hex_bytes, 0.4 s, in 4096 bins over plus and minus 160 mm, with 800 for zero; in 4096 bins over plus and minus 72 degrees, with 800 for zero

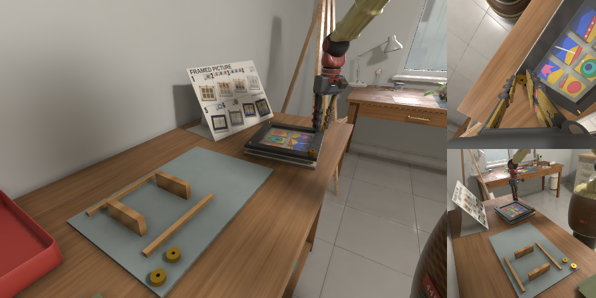R 371 308 830, 0 100 -1, -99 0 -15, 23. Base. Camera 1218, -1 44 90, 100 1 0

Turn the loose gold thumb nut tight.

8057FD8007FB802DBBDB6800800800
